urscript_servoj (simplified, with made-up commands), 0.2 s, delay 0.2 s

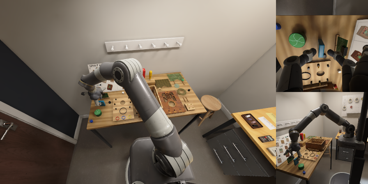R joints -28 49 26 83 -49 58 52, 551 449 88, 14 0 -99, 99 -2 14, 36, tips 0 -31 176, 30 125 157, 0 28 178, -30 125 157. Torso joints 859. Base. Head -5 50. Camera 16 150 823, 63 -6 -77, -9 -100 0
servoj([-0.4882, 0.8637, 0.4468, 1.4433, -0.8496, 1.0153, 0.9020])
rq_move(195)
set_thumb([0.000, -0.031, 0.176])
set_index([0.030, 0.125, 0.157])
set_middle([0.000, 0.028, 0.178])
set_ring([-0.030, 0.125, 0.157])
set_torso([0.859])
set_base([0.000, 0.000, 0.0000])
set_head([-0.0927, 0.8811])

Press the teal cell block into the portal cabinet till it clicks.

servoj([-0.5025, 0.8795, 0.4288, 1.4472, -0.8531, 0.9879, 0.9504])
set_base([0.000, 0.000, 0.0003])
set_head([-0.0943, 0.8807])
